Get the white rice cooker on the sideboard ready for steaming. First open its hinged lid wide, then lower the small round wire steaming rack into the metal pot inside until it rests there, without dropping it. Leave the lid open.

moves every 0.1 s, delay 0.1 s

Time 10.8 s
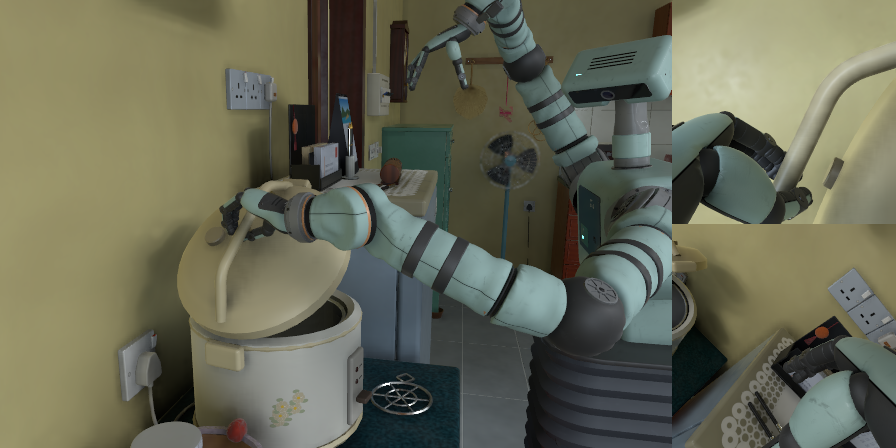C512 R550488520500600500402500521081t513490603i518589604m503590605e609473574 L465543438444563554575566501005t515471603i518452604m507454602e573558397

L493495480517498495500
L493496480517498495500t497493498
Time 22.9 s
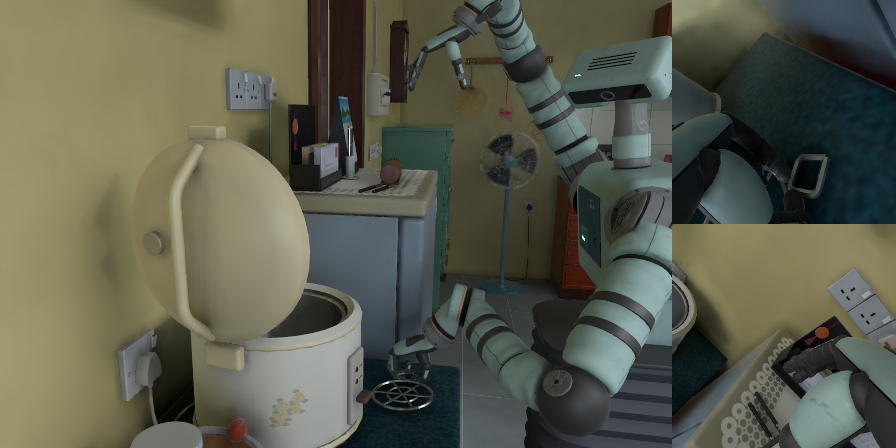C512 R550488520501600500402501521081t513490603i518589604m503590605e609473574 L534630492494600502598506479005t514476591i516455593m505463554e580594414

L502482501m500500503
L501479501
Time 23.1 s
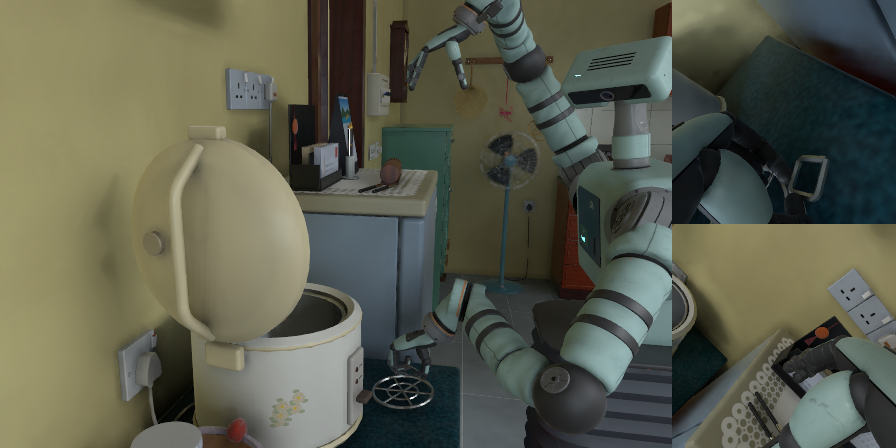C512 R550488520500600500402500521081t513490603i518589604m503590605e609473574 L534628492494600502598506479006t514479590i516457592m505463555e579594414

L500478500m500500502
L501480500
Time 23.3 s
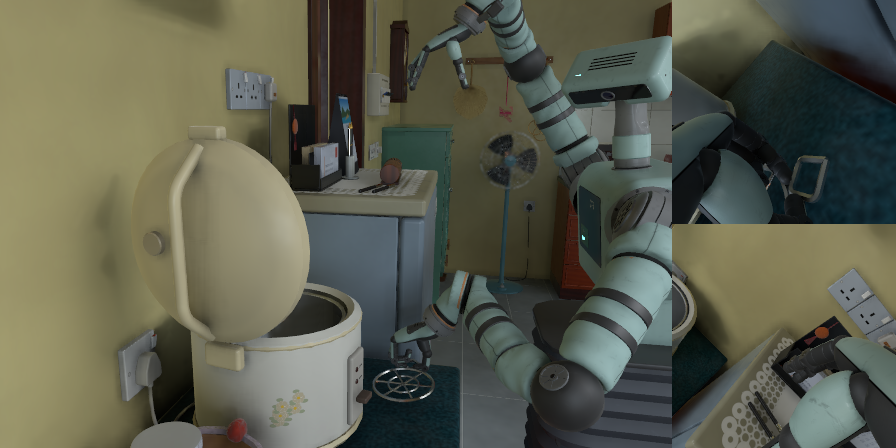C512 R550488520500600500402500521081t513490603i518589604m503590605e609473574 L534623492494600502598506479007t514479590i516457592m505463557e578593415

L501485501
L501491501
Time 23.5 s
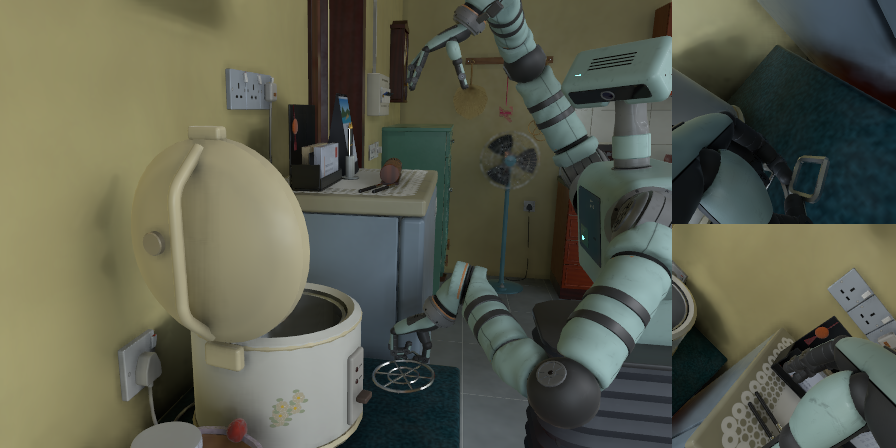C512 R550488520500600500402500521081t513490603i518589604m503590605e609473574 L534619492494600502598506479007t514479590i516457592m505463557e577592415

hold
hold
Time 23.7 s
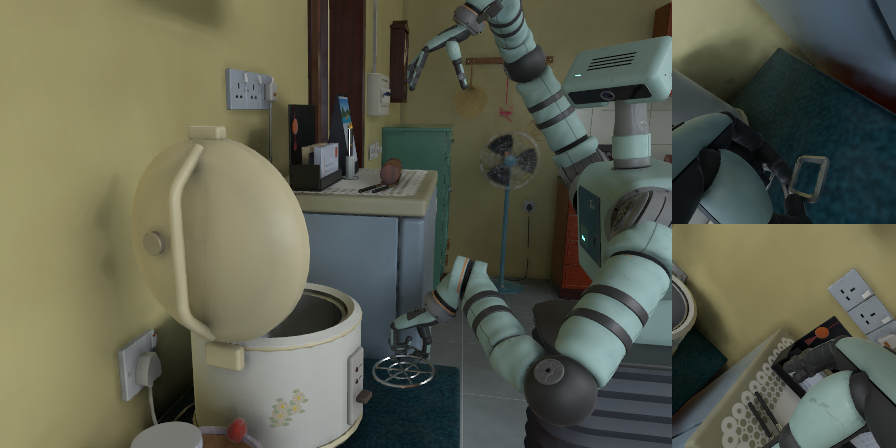C512 R550488520500600500402500521081t513490603i518589604m503590605e609473574 L534617492494600502598506479007t514479590i516457592m505463558e576591415

hold
Le491487497
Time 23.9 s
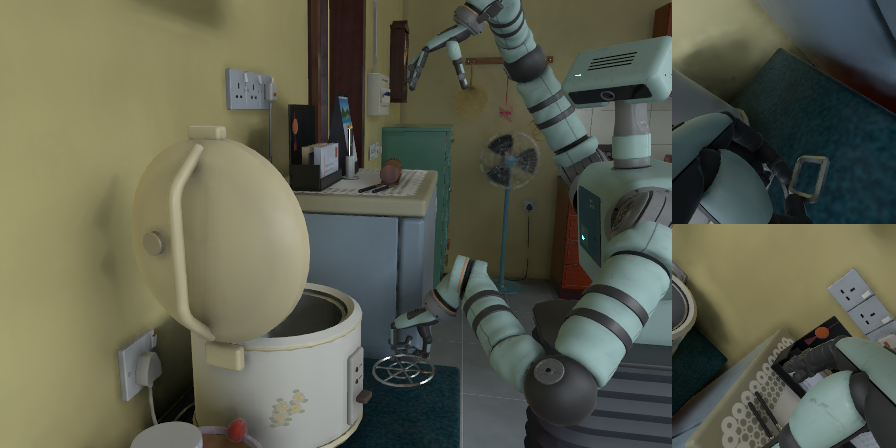C512 R550488520500600500402500521081t513490603i518589604m503590605e609473574 L534617492494600502598506479007t514479590i516457592m505463558e576591415

Le479467491
Le473453491
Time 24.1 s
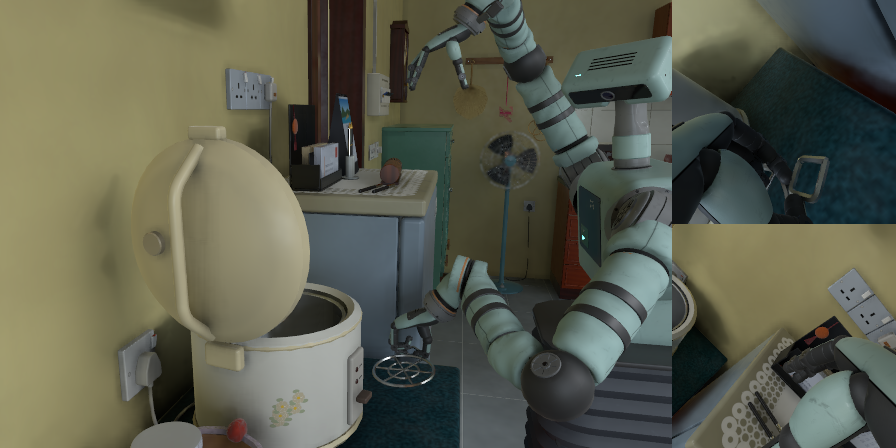C512 R550488520500600500402500521081t513490603i518589604m503590605e609473574 L534617492494600502598506479007t514479590i516457592m505463558e575589414

Le473450495
L501498501e475450499
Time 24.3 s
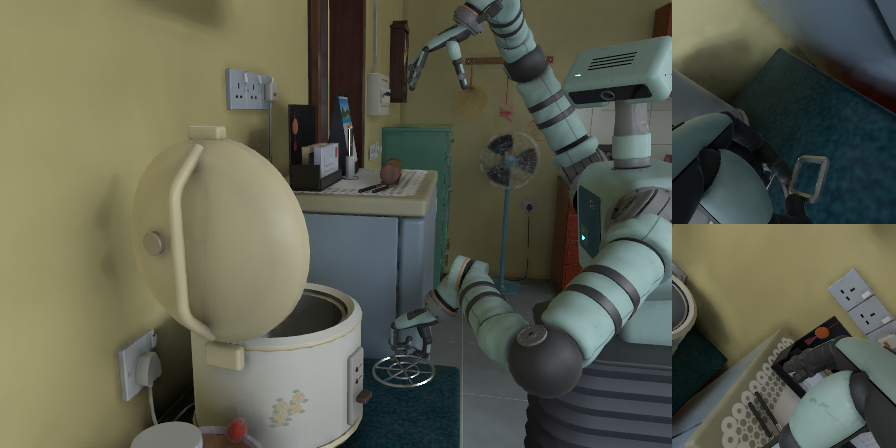C512 R550488520500600500402500521081t513490603i518589604m503590605e609473574 L534617492494600502598506479007t514479590i516457592m505463558e569579412

Le478452504
Le481454508
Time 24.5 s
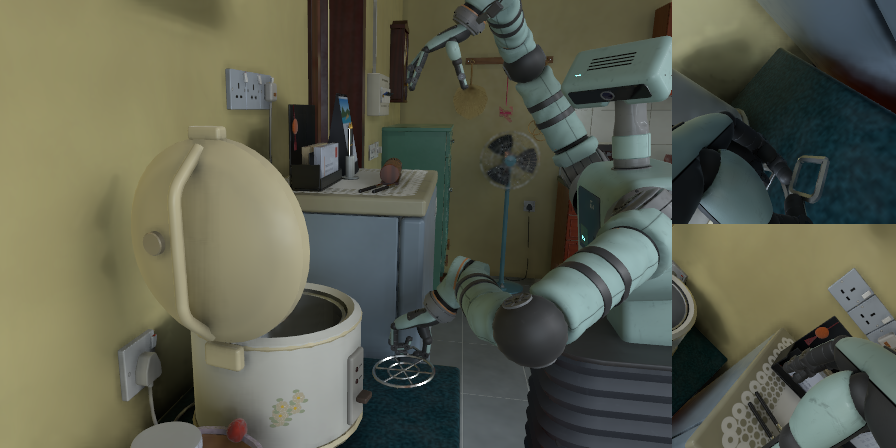C512 R550488520500600500402500521081t513490603i518589604m503590605e609473574 L534618492494600502598506479007t514479590i516457592m505463558e564569412

L502498500499500499500e483457510
Le484457514
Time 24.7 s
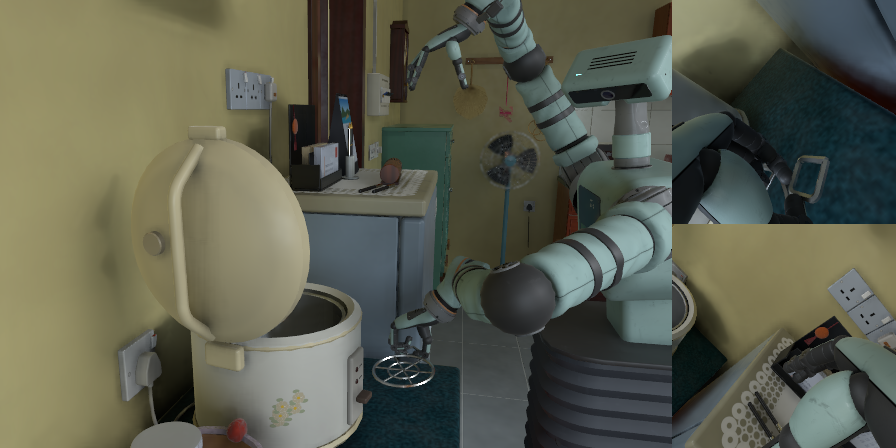C512 R550488520500600500402500521081t513490603i518589604m503590605e609473574 L534618492494600502598506479007t514479590i516457592m505463558e560558413

L501498501e485456518
Le487457521
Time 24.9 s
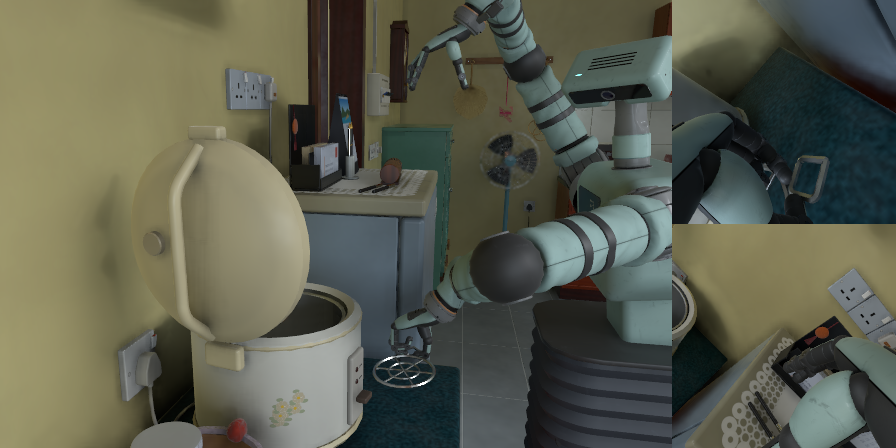C512 R550488520500600500402500521081t513490603i518589604m503590605e609473574 L534618492494600501598506479007t514479590i516457592m505463558e556549416

Le490463521
L501498500
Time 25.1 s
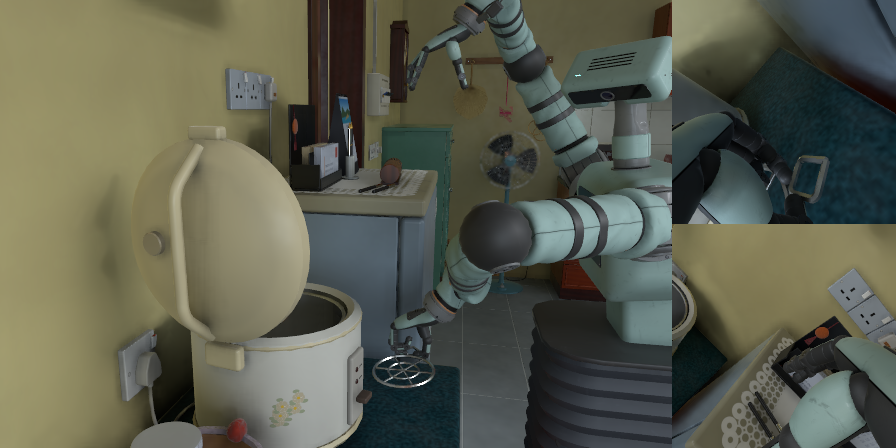C512 R550488520501600500402500521081t513490603i518589604m503590605e609473574 L534618492494600502598506479007t514479590i516457592m505463558e553540421

hold
hold
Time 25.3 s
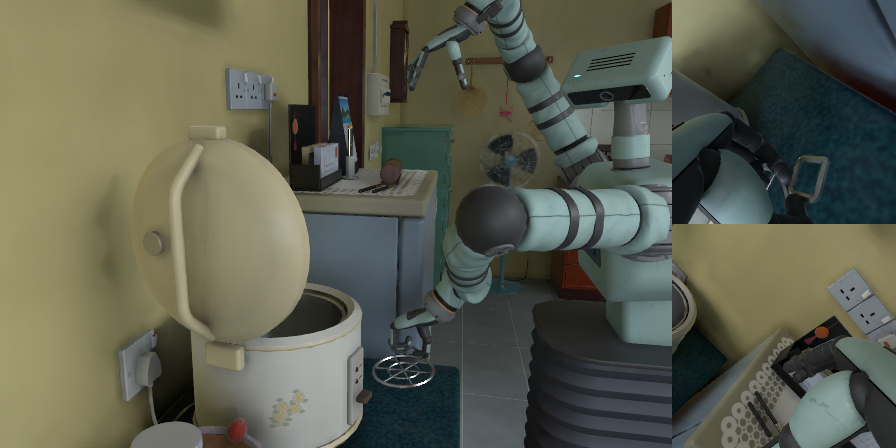C512 R550488520500600500402500521081t513490603i518589604m503590605e609473574 L534618492495600501598506479007t514479590i516457592m505463558e553535424

hold
L502496501
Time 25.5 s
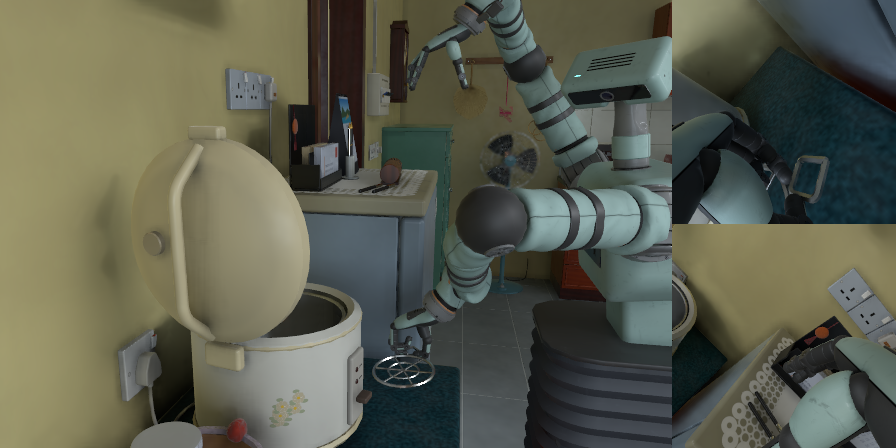C512 R550488520500600500402500521081t513490603i518589604m503590605e609473574 L534618492495600501598505479007t514479590i516457592m505463558e553535424

L503486503e500488503
L504474506
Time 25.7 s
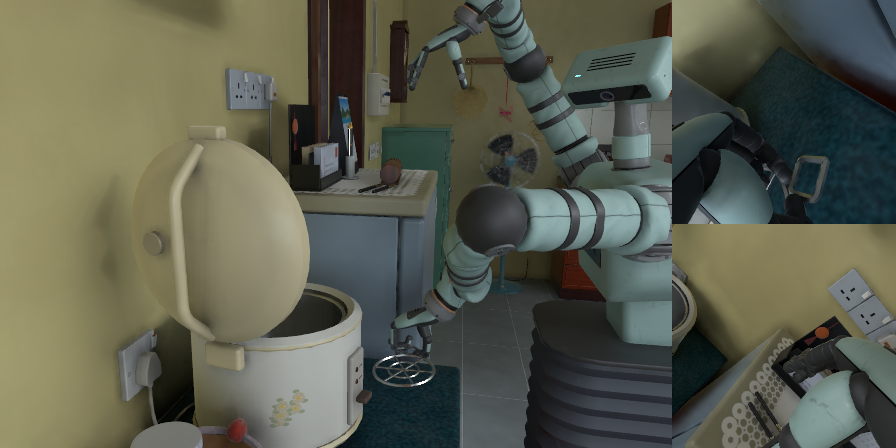C512 R550488520500600500402500521081t513490603i518589604m503590605e609473574 L534616492495600501598505479007t514479590i516457592m505463558e553535424

L506462509
L506452510500500499500
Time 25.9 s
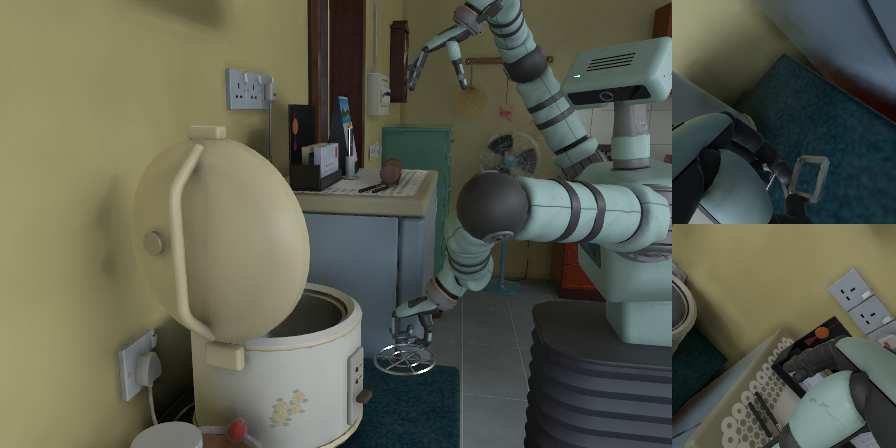C512 R550488520500600500402500521081t513490603i518589604m503590605e609473574 L535610493495600501598506479007t514479590i516457592m505463558e553531424

L505447509502500498500
L502445508504500497500
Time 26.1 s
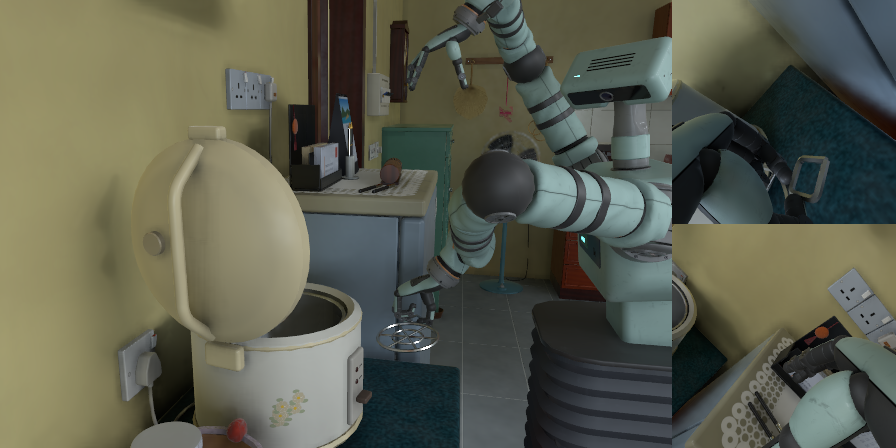C512 R550488520500600500402500521081t513490603i518589604m503590605e609473574 L536599495496600502598505479007t514479590i516457592m505463558e554524424

L498445505505500496500e519468489
L493446502505500496500
